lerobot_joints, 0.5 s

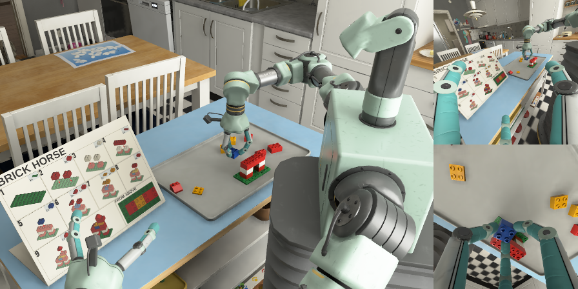R joints 51 79 -58 123 -134 106 -58, 356 -411 923, 1 -1 -100, -42 -91 0, 31, tips 0 -23 146, 21 12 146, -21 12 146. L joints 33 39 3 93 -96 109 -154, 486 232 1116, 11 -98 -14, -91 -16 38, 142, tips 0 82 147, 71 -41 147, -71 -41 147. Torso joints 398. Base. Camera 203 729 1676, 15 -83 -54, -98 -19 1
{"right_j1.pos": 50.8, "right_j2.pos": 79.3, "right_j3.pos": -58.1, "right_j4.pos": 122.5, "right_j5.pos": -133.7, "right_j6.pos": 106.2, "right_j7.pos": -57.6, "right_grip.pos": 22, "right_thumb_x.pos": 0.0, "right_thumb_y.pos": -22.8, "right_thumb_z.pos": 145.6, "right_index_x.pos": 21.5, "right_index_y.pos": 11.7, "right_index_z.pos": 145.9, "right_middle_x.pos": -21.0, "right_middle_y.pos": 11.5, "right_middle_z.pos": 145.9, "left_j1.pos": 33.2, "left_j2.pos": 38.8, "left_j3.pos": 2.5, "left_j4.pos": 93.3, "left_j5.pos": -96.3, "left_j6.pos": 108.8, "left_j7.pos": -154.4, "left_grip.pos": 100, "left_thumb_x.pos": 0.0, "left_thumb_y.pos": 82.0, "left_thumb_z.pos": 146.6, "left_index_x.pos": 71.1, "left_index_y.pos": -41.0, "left_index_z.pos": 146.5, "left_middle_x.pos": -71.1, "left_middle_y.pos": -41.0, "left_middle_z.pos": 146.5, "t1.pos": 397.6, "forward.pos": 0.0, "left.pos": 0.0, "turn_left.pos": 0.0}

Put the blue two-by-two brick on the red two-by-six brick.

{"right_j1.pos": 43.4, "right_j2.pos": 91.9, "right_j3.pos": -59.2, "right_j4.pos": 132.2, "right_j5.pos": -127.5, "right_j6.pos": 92.4, "right_j7.pos": -41.6, "right_grip.pos": 12, "right_thumb_x.pos": 0.0, "right_thumb_y.pos": -15.2, "right_thumb_z.pos": 142.7, "right_index_x.pos": 8.5, "right_index_y.pos": 6.5, "right_index_z.pos": 140.9, "right_middle_x.pos": -8.2, "right_middle_y.pos": 6.3, "right_middle_z.pos": 140.1, "left_j1.pos": 33.3, "left_j2.pos": 38.8, "left_j3.pos": 2.4, "left_j4.pos": 93.1, "left_j5.pos": -96.4, "left_j6.pos": 108.8, "left_j7.pos": -154.5, "left_grip.pos": 100, "left_thumb_x.pos": 0.0, "left_thumb_y.pos": 82.0, "left_thumb_z.pos": 146.6, "left_index_x.pos": 71.1, "left_index_y.pos": -41.0, "left_index_z.pos": 146.5, "left_middle_x.pos": -71.1, "left_middle_y.pos": -41.1, "left_middle_z.pos": 146.5, "t1.pos": 397.6, "forward.pos": -0.2, "left.pos": -0.1, "turn_left.pos": 0.0}
